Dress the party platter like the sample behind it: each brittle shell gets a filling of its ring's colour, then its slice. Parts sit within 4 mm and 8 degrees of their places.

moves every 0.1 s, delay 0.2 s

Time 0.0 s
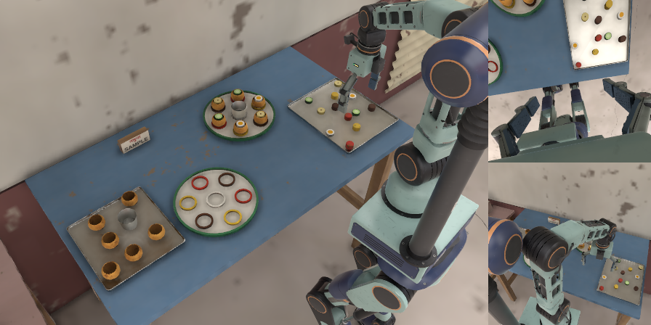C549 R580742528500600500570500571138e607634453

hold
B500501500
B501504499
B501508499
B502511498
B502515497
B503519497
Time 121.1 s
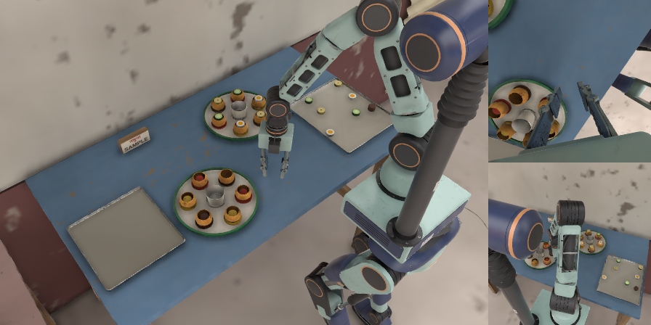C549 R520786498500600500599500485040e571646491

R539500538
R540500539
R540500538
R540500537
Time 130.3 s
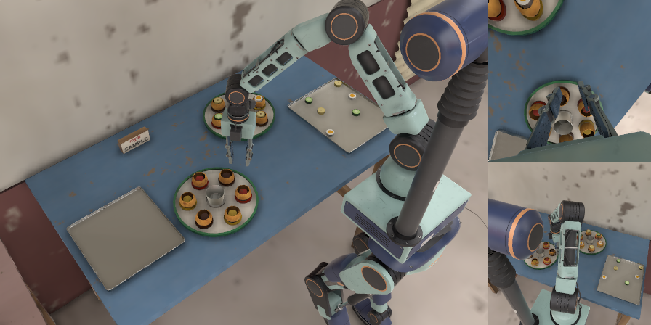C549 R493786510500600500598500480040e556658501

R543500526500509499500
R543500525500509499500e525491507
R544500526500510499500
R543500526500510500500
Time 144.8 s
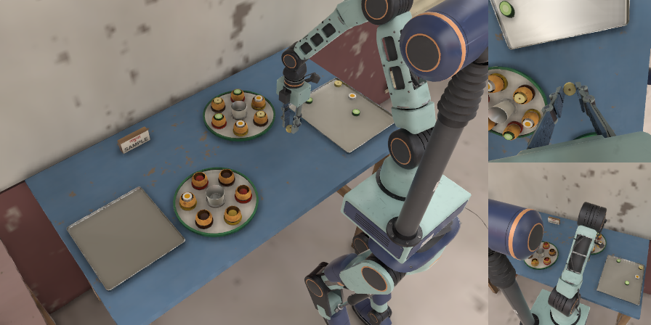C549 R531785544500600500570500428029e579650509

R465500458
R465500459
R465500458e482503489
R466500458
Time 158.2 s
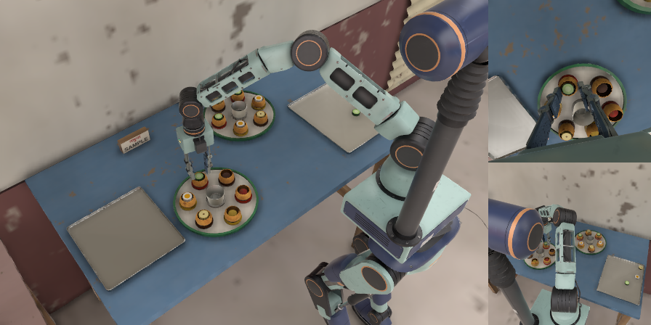C549 R459789499500600500589500545040e538678503

R545498527e532479516
R547500528e532480514
R546499527500500499500e531481512
R546500527e530483510
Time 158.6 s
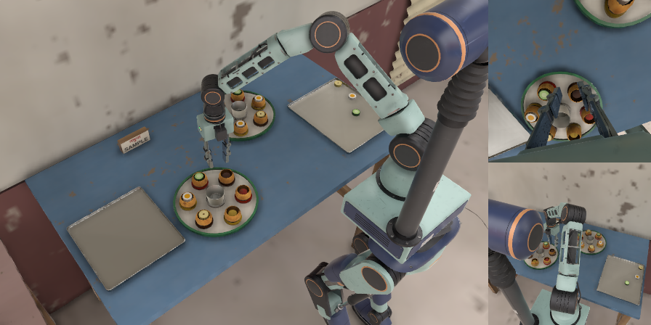C549 R476786510500600500589501545040e550668509

R547500528e531485509
R548500528e531487508
R547500528e531488506
R547500528e530489505
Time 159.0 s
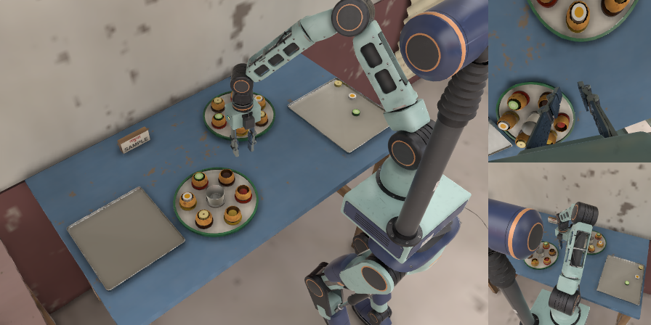C549 R496786522500600500589500545040e564660513

R547500528e529490505
R546500528e528492505
R546500528e528493504
R546500527e528494503
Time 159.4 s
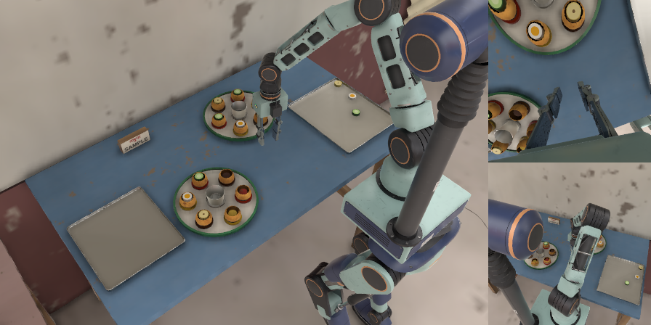C549 R517786534500600500589500545040e578655516

R546500527e527495503
R547501528e527497503
R546500528e526498502
R546500527e526499502
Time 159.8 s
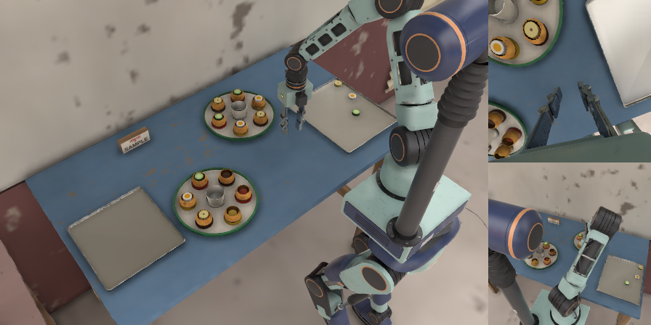C549 R537786547500600500589500545040e591652517

R546500527e526500503
R547500528e525501503
R546500528e524502503
R546500528501500499500e524503504
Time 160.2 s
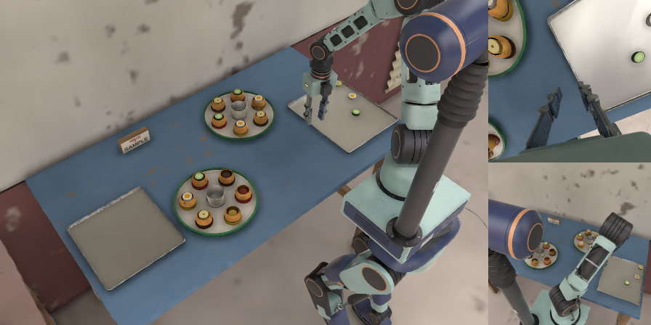C549 R557786559500600499589500545040e603652519

R547500528
R546501527
R546503527
R540508524
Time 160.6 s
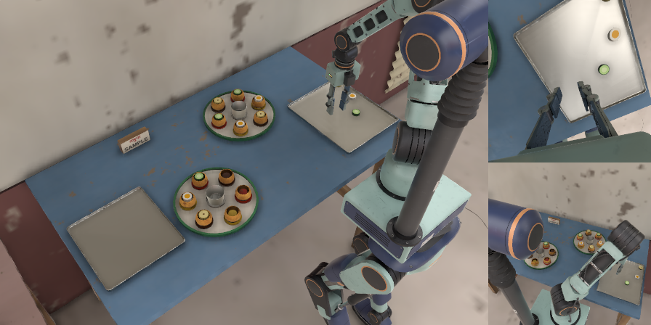C549 R577786572500600500589500545040e614654521

R533513519
R520515512
R509514506
R502509502
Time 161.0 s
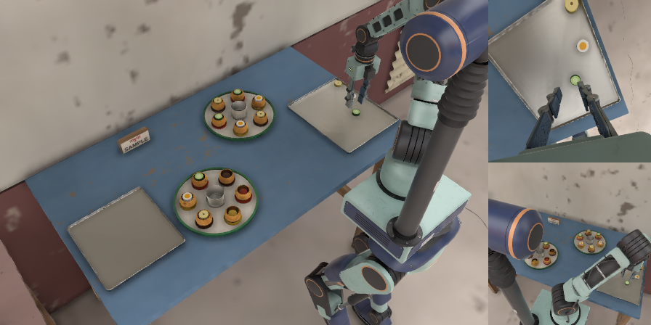C549 R595789582500600500589500545040e622659525

hold
hold
hold
R499508500
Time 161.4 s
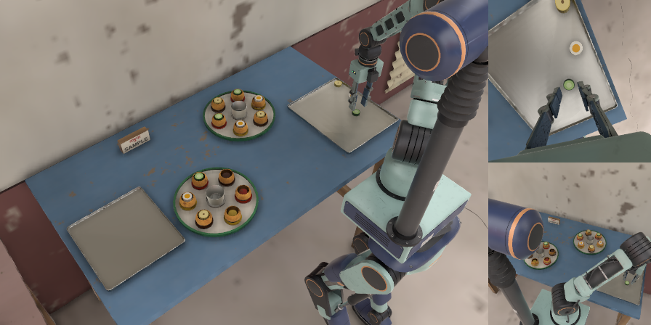C549 R597793584500600500589500545040e623661527

R499515500e503509508
R499516500e504510508
R500512500500500501500e501507506
R500508500e499504504
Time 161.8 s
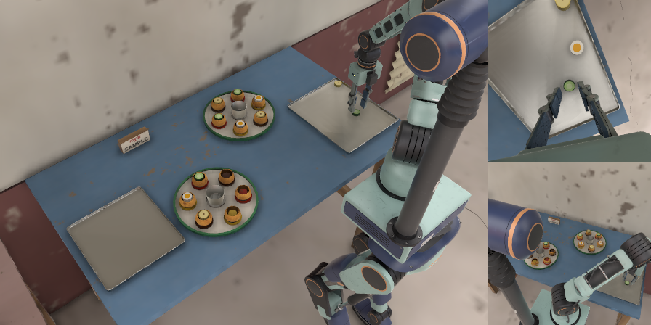C549 R597797584501600500589499545040e623663529

R500504501e499502502
R500502500e500501501
Re500501500
hold
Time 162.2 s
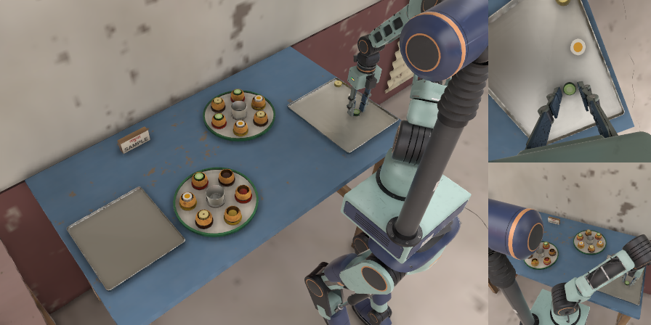C549 R597801584500600500589500545040e624665531

R500500500500500500489
hold
hold
hold
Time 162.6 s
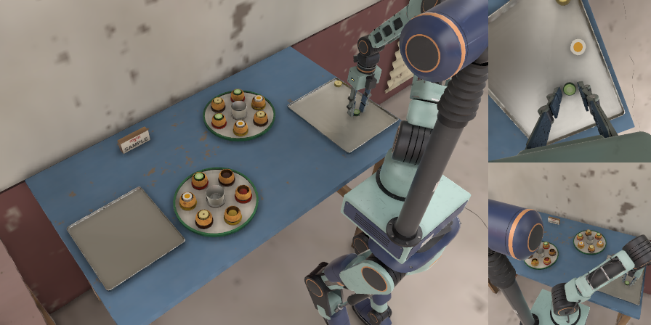C549 R597801584500600500589500545040e624665531

R500499500
R500494500
R500488500
R500484500
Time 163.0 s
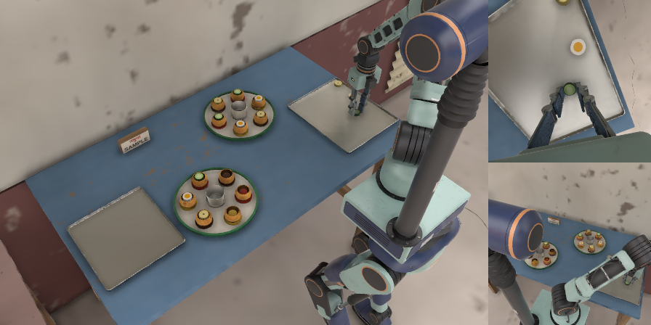C549 R597801584500600500589500545030e624665531

R500484500
R500490500
hold
hold
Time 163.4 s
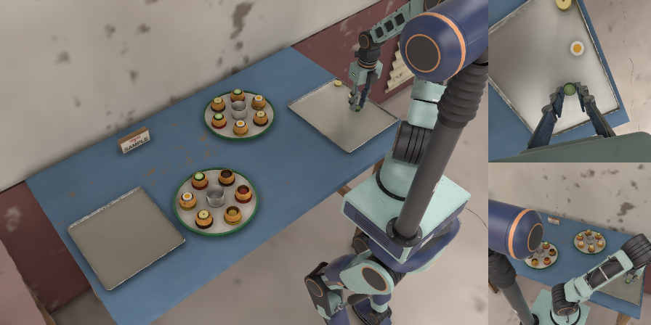C549 R597795584500600500589500545030e624662527

R497492498
R494484494
R485481485
R475482476
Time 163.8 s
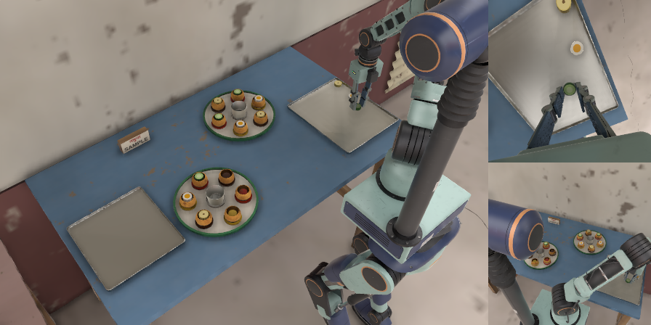C549 R597793584500600500589500545030e624661526

R466488469e484483485
R461495465e481486487
R460499463e478489489
R460500462e478490489
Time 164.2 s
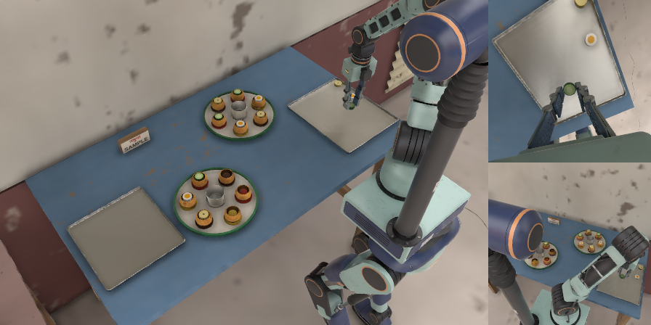C549 R587785574500600501589500545030e618653519

R460500462e478492490
R460500463e478494490
R460500463e478495491
R459500462e477496492
